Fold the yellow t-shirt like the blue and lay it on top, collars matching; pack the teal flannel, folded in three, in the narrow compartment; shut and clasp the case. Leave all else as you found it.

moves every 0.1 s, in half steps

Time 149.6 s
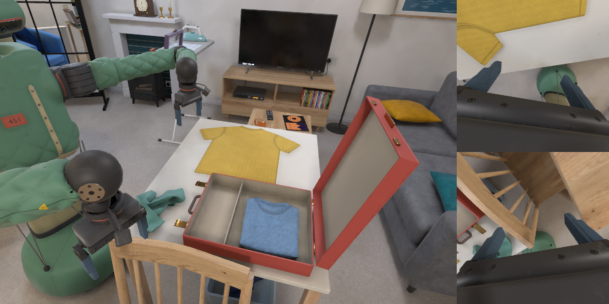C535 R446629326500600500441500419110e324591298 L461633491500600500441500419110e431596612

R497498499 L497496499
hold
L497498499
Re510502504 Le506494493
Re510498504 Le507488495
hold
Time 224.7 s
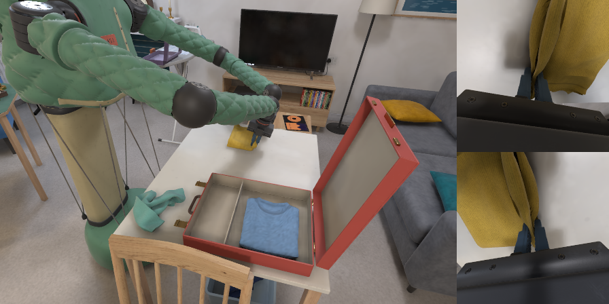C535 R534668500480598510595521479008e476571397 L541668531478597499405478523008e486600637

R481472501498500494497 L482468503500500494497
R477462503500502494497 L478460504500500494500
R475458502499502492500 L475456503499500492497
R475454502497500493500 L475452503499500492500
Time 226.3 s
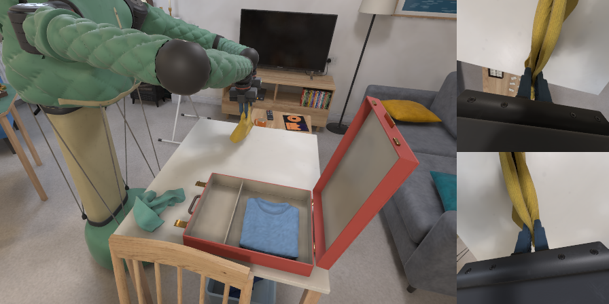C535 R521630500511599503597489477008e473543383 L528631531509599492403510522008e480587654

R507466484497500493500 L509466484499500492500
R506474487498500494500 L507472486500500494497
R503486490 L503486490
L499494496
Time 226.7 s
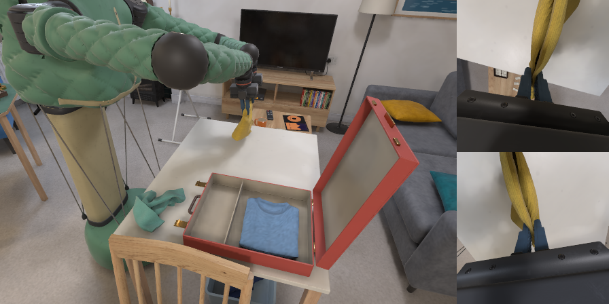C535 R522626498514599501596486477008e472540382 L529626529512599492403514522008e483585652

hold
hold
hold
hold
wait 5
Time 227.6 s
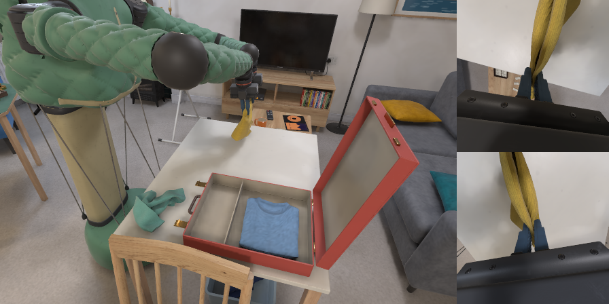C535 R522626497514599501596486477008e472540382 L529626529512599492403514522008e483585652

R500484489501502497500e499492496 L500484489499498498500e506504493
R501472480 L501472480e516500481
R500464474499500496500 L500464474500500496500
R500464472499500496500 L502462473500500496500
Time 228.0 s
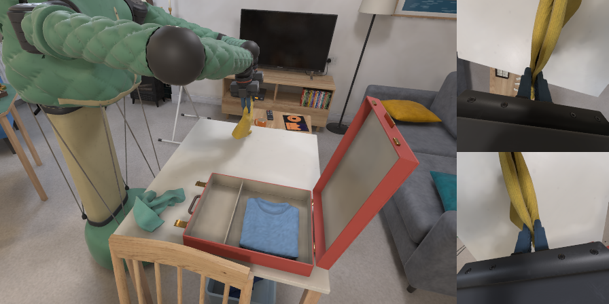C535 R522622494516599501596485477008e471536379 L530622526514599491404515522008e485584649

R503460471499500496500 L503460471500500496500
R503460469499500496500 L503460469499500496500
R502460467500500496500 L504458466499500496500
R502458462500500494500 L502458462500500494500
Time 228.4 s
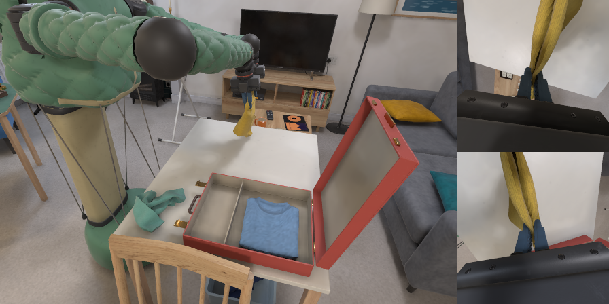C535 R523614488519598501596482477008e466532373 L531614519516598490404518521008e490583644

R504460457498500494500 L503462458500500494500
R503464454498500494497e479484474 L504464455498500494500
R502472452e475486469 L503470454
R503476449499502496500 L503476449500500494500
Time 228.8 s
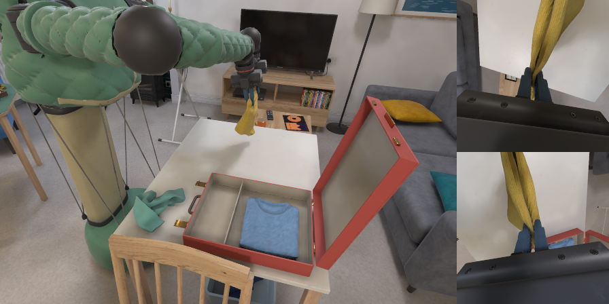C535 R525607478522598500595478477008e461527366 L532607510519598489405521521008e495582635

R504482445498502494500 L504482445
R503482443 L505480442500500496500
R502484436500500496500 L501484437499500496500
R501484433500500496500e459498458 L502484435498498494500
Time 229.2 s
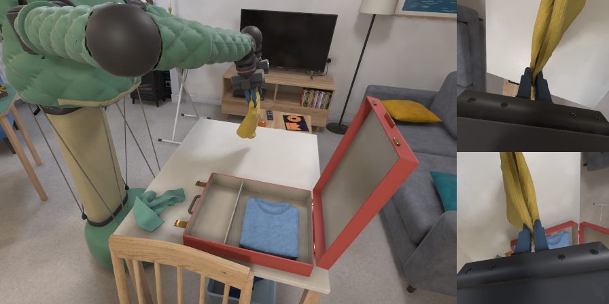C535 R526604466525597499594476477008e453526358 L533604498522597489405524521008e501582624

R501484428498500494500 L502484430
R501484428 L501484428500500496500
R502486426499502496500 L502486426500500494500
R502486426500502496500 L502486426498500494500
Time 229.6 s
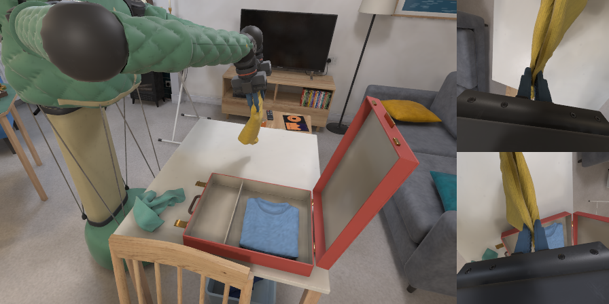C535 R526601451528596498593473477008e442525348 L534601482526596489406528520008e507582609

R502488424498500494500e452502461 L502488424498500494500
R501490422498500494500e454502465 L501488422e521492425
R503490421498500494500e455504469 L502490424499500496500
R503490421 L502490424498500494500
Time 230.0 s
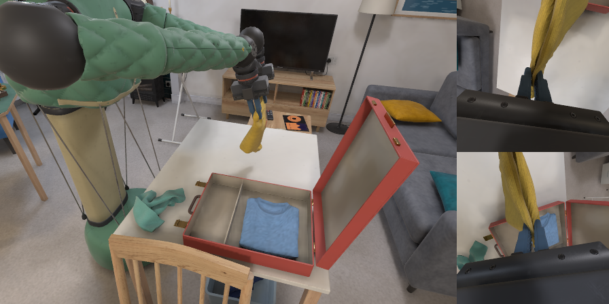C535 R527600433531595498592469477007e430525339 L535599465528595488407530520008e511580593

R502492424499502496500 L502492424498500494500
R502492426498502494500 L504492425498500494500
R503494428498500494500 L503494428500500494500
R504496429498500494500e461510477 L503496432500500494500
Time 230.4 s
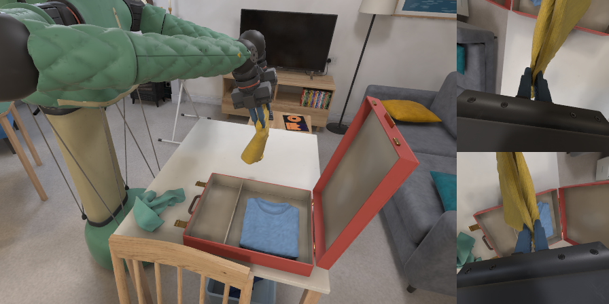C535 R528599417534594497591466477007e418527333 L535599448532594488408534520008e513579577

R504498429498500494500e461508479 L501498433498500494500
R504498434498500494500e467510483 L502500435498500494500
R502502436498502494500e467514483 L502502436497500493500
R502504436498502494500e471512486 L504502436497498493500
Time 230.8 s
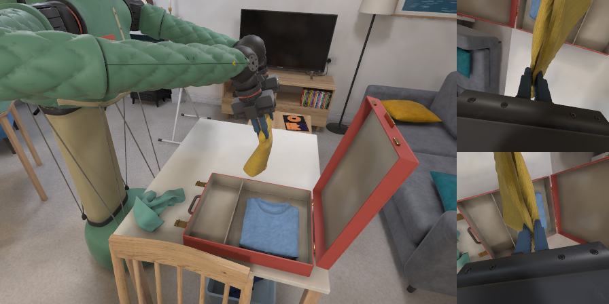C535 R529599401537593496590463477007e409528328 L536599433535593487409537520008e514578563

R501506439498500494500 L504506440498498494500
R504504440497500493500 L502506441498500494500
R503508443 L501508444498500494500
R502508445500502494500 L502508447498500494500
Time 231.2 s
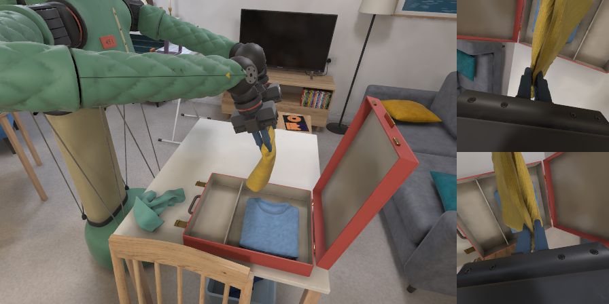C535 R530602388541591495588459478007e401530325 L537602420538591486410540519008e513578551

R501508448500502494500 L503508449498500494500
R501508450498500494500 L502508452498500494500
R502508456498500494500e490506496 L501508454500500494500
R502508456 L503508458500500494500
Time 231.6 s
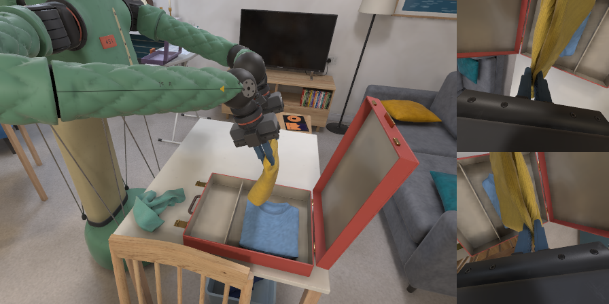C535 R530604377544590494587456477007e395533323 L538604409542590486412544518008e511577541

R501506461499500496500 L501506461498500494500
R500510463499500496500 L501510465
R502506467 L500506468499500496500
R501506471499502496500 L500506472
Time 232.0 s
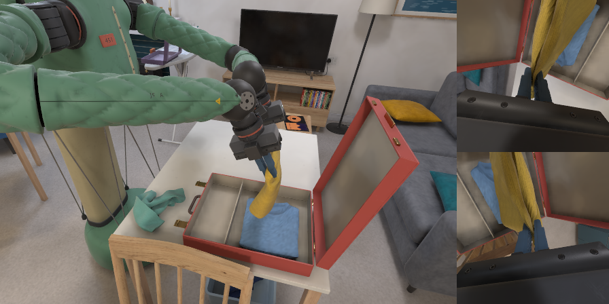C535 R531607368546589494586454478007e391534322 L538607400544589485413546518008e509577534

R500502485 L500502485
R499498496499500498500
hold
hold
